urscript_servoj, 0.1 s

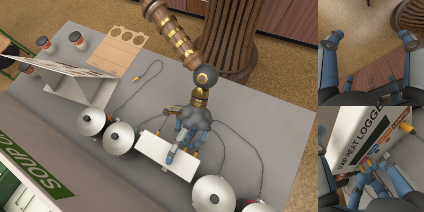R joints 14 72 -106 64 29 -51 -84, 960 -20 74, 72 -2 -69, -67 24 -71, 95, tips 0 -141 158, 10 6 175, 0 -26 113, -9 6 175. L joints 3 103 81 117 -105 -92 -31, 337 681 422, 0 0 -100, 0 -100 0, 195, tips 0 110 179, 110 0 179, 0 -110 179, -110 0 179. Torso joints 420. Base. Camera 1054 27 762, -29 -28 -91, -34 92 -18
servoj([0.2433, 1.2608, -1.8491, 1.1254, 0.5055, -0.8969, -1.4602]) # right
rq_move(130) # right
set_thumb([0.000, -0.141, 0.158]) # right
set_index([0.010, 0.006, 0.175]) # right
set_middle([0.000, -0.026, 0.113]) # right
set_ring([-0.009, 0.006, 0.175]) # right
servoj([0.0556, 1.7958, 1.4203, 2.0399, -1.8375, -1.6016, -0.5459]) # left
rq_move(0) # left
set_thumb([0.000, 0.110, 0.179]) # left
set_index([0.110, 0.000, 0.179]) # left
set_middle([0.000, -0.110, 0.179]) # left
set_ring([-0.110, 0.000, 0.179]) # left
set_torso([0.420])
set_base([0.000, 0.000, 0.0000])

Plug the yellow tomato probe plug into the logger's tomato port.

servoj([0.2504, 1.2547, -1.8516, 1.1419, 0.4809, -0.9068, -1.4409]) # right
set_index([-0.006, 0.000, 0.166]) # right
set_ring([0.004, 0.000, 0.167]) # right
servoj([0.0560, 1.7964, 1.4198, 2.0410, -1.8379, -1.6016, -0.5473]) # left
set_base([0.000, 0.000, 0.0002])
